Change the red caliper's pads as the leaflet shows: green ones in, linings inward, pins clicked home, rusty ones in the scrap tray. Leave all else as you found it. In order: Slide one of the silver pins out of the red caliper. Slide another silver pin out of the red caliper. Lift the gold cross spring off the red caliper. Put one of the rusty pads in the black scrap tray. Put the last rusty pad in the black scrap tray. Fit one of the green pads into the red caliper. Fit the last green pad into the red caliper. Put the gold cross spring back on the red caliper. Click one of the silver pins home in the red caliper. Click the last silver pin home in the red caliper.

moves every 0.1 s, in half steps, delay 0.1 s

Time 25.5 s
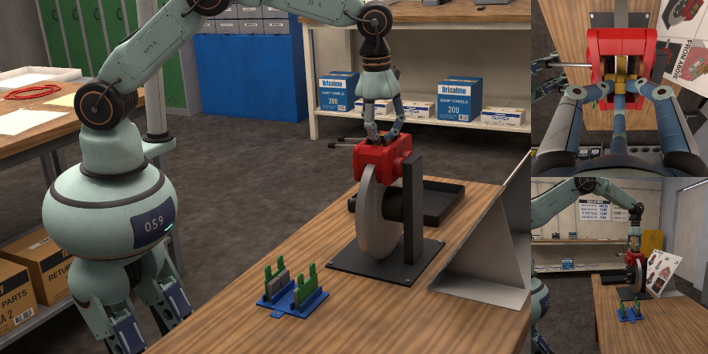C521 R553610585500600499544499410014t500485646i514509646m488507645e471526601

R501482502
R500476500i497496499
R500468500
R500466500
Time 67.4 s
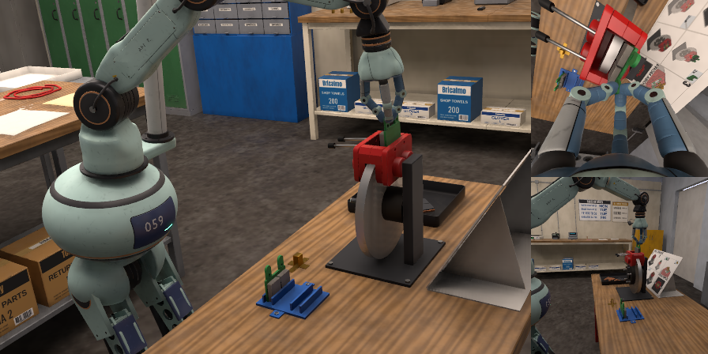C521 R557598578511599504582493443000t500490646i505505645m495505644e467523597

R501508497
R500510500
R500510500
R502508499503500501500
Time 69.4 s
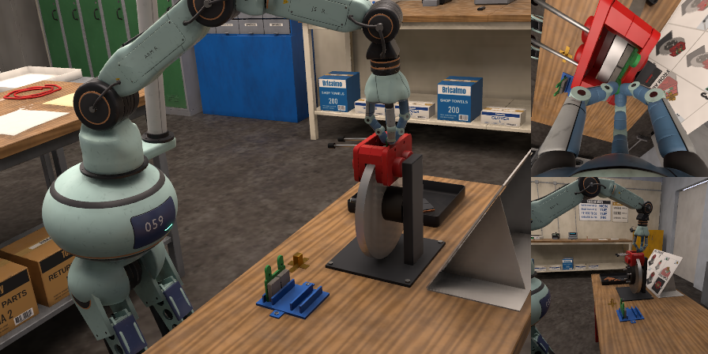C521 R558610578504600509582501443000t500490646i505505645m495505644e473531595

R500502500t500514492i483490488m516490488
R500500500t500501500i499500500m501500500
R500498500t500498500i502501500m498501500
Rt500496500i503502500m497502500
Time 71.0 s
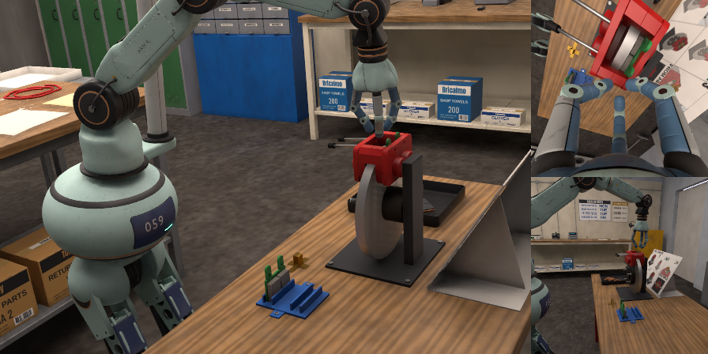C521 R547601572505599509582501443023t500481646i516510646m483510647e463520594

R403506454
R406518457499500503500
R410534462
R418552466497500503500
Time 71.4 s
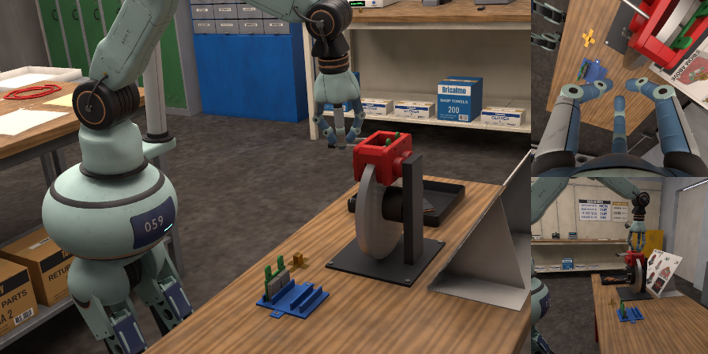C521 R526606563505600509582501443023t500481646i516510646m483510647e451510592

R423564470
R429572474494500502500
R434580477494500502500
R437582478495498504500
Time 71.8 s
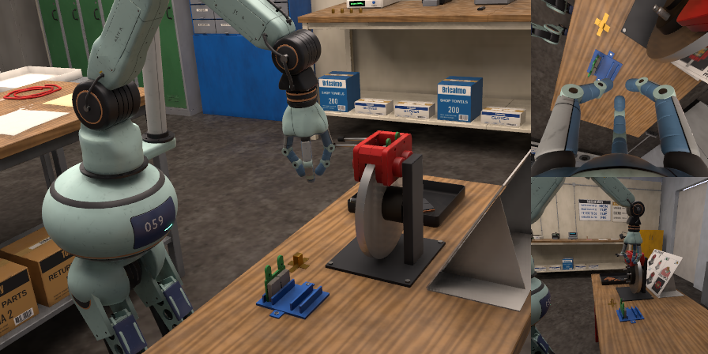C521 R510621557503600506582500443023t500481646i516510646m483510647e447509589

R437582478
R438582480494500502500
R438582480494500502500
R440576481494500502500
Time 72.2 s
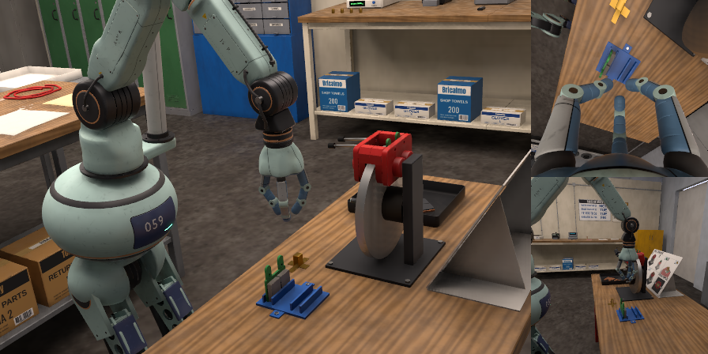C521 R496640552502600503583500444023t500481646i516510646m483510647e448512583

R447566483
R462550488496500501500
R476532492
R486518497
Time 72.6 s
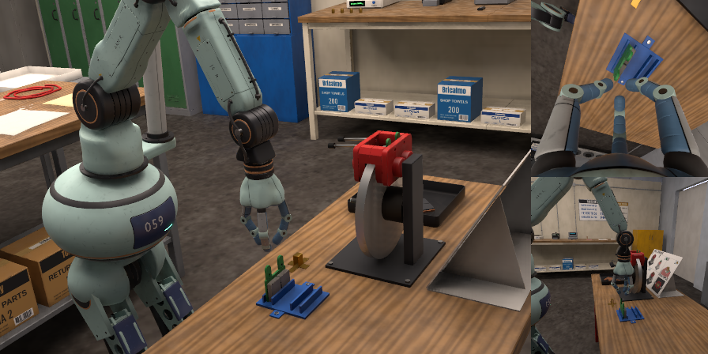C521 R488651549501600500583499444023t500481646i516510646m483510647e450516579

hold
hold
hold
R501514497
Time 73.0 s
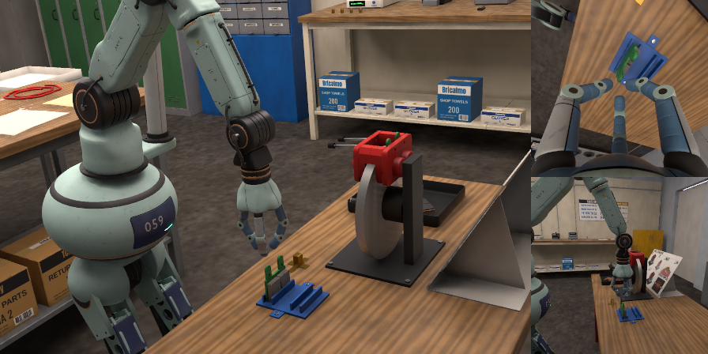C521 R486652549501600500583499444023t500481646i516510646m483510647e450516578

R502528495501498502500
R502534495
R503534497
R501528497
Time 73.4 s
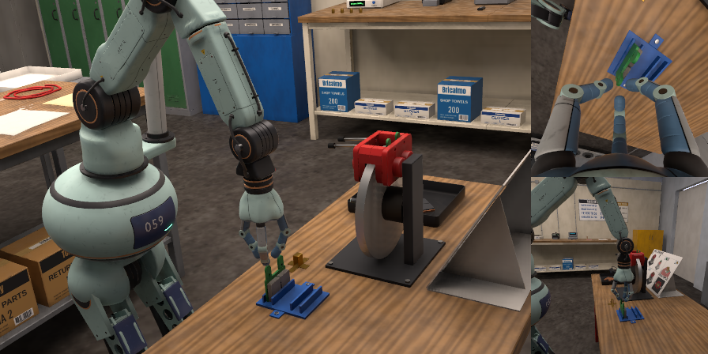C521 R487659548500600501583501445023t500481646i516510646m483510647e454521575

R501522497
R500518500
R500516500
R500508500
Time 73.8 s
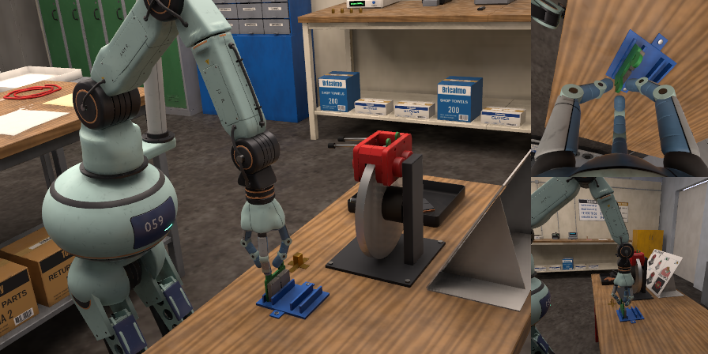C521 R487663548500600501583500445023t500481646i516510646m483510647e456524573

hold
hold
Rt500504500i496497500m505497499
hold
Rt500504500m504497500
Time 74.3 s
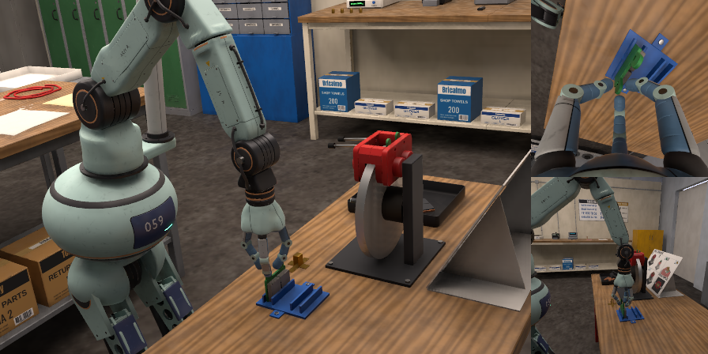C521 R487664548500600500583500445019t500483646i514509647m485509646e456525573

Rt500504500i496498500m504498500
Rt500504500i496498500m504498500
Rt500504500i496498500m504497500
Rt500504500i495497500m504497500
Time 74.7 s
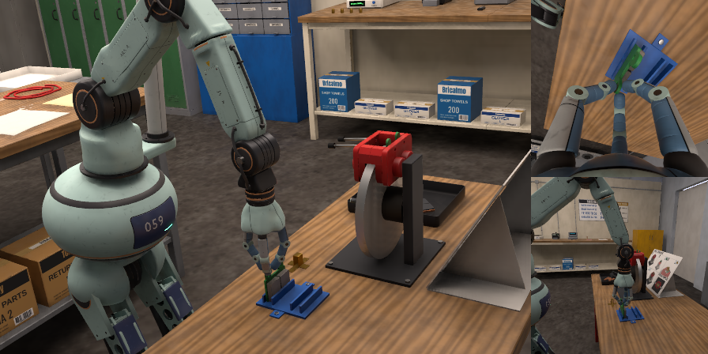C521 R487664548500600500583500445009t500487646i510506647m489507647e456524573

Rt500505497i493496496m506496496
Rt500515491i481488486m519488486
Rt500525483i471482473m529482474
R500500500t500527481i472481472m528482473
